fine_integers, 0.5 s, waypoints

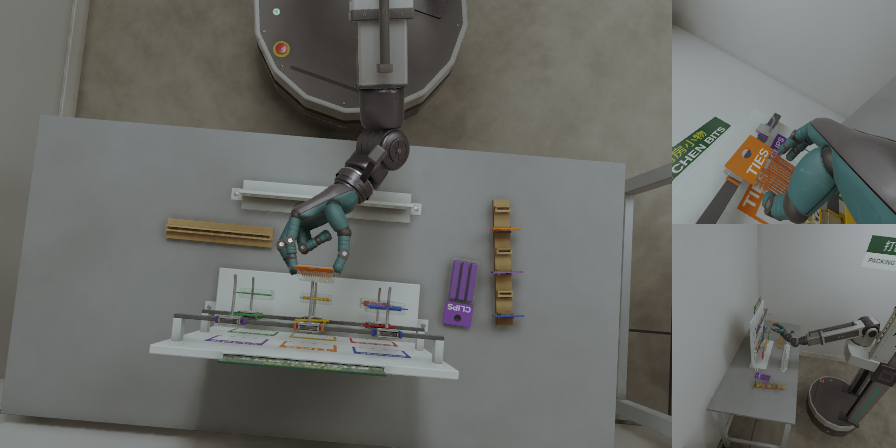R 750 162 1062, 91 34 24, 35 -94 0, 52, tips 15 13 122, 23 79 123, 6 79 123, -8 29 65, -17 31 57. Base. Camera 777 204 2066, -9 -3 -99, -34 94 0
74990,16153,106219,-17543,-3183,-22378,5155,1493,1256,12233,2339,7898,12269,587,7926,12293,-770,2862,6477,-1687,3085,5682,0,0,0

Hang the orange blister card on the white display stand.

77126,16716,106019,-17994,-3431,-22153,3755,1600,2451,12010,2280,7062,12202,562,7211,12173,-801,2767,6504,-1644,3087,5743,-17,-44,0
